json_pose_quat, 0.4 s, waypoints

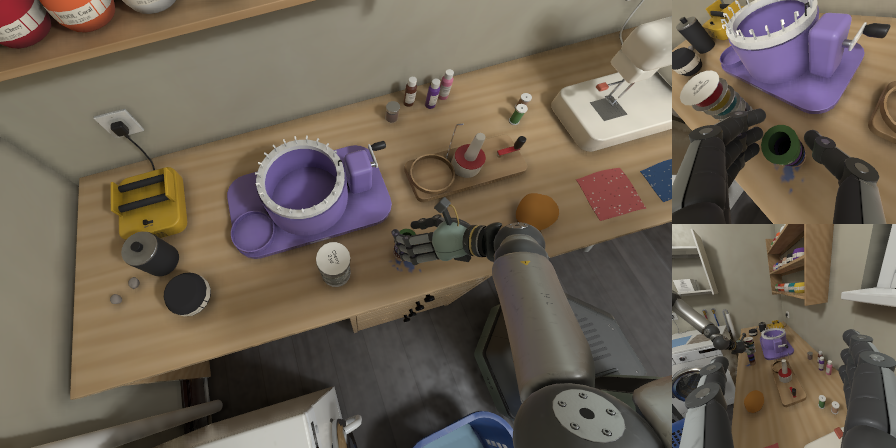R 517 -96 463, 30 95 -7, 95 -30 -1, 126, tips 0 -75 145, 23 74 147, 0 74 147, -23 74 147. L 434 547 130, 53 56 -64, 52 -81 -27, 47, tips 0 33 145, 23 -29 146, 0 -32 146, -23 -36 147. Camera 207 730 834, 39 -4 -92, -27 -96 -7
{"right": {"position": [0.517, -0.096, 0.463], "rotation": [0.405, -0.591, -0.432, -0.547], "gripper": 0.126, "thumb": [0.000, -0.075, 0.145], "index": [0.023, 0.074, 0.147], "middle": [0.000, 0.074, 0.147], "ring": [-0.023, 0.074, 0.147]}, "left": {"position": [0.434, 0.547, 0.130], "rotation": [0.235, -0.884, -0.200, -0.351], "gripper": 0.047, "thumb": [0.000, 0.033, 0.145], "index": [0.023, -0.029, 0.146], "middle": [0.000, -0.032, 0.146], "ring": [-0.023, -0.036, 0.147]}}

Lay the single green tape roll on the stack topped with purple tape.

{"right": {"rotation": [0.405, -0.590, -0.432, -0.548]}, "left": {"position": [0.435, 0.546, 0.192], "rotation": [0.234, -0.884, -0.201, -0.352], "gripper": 0.067, "thumb": [0.000, 0.042, 0.145], "index": [0.023, -0.041, 0.146], "middle": [0.000, -0.042, 0.147], "ring": [-0.023, -0.042, 0.146]}}
